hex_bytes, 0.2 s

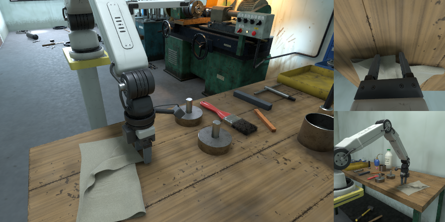R -64 359 396, -2 100 3, 51 3 -86, 43. Camera 379, -1 52 86, 100 1 0

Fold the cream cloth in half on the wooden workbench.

7FC80283D8008008005E9
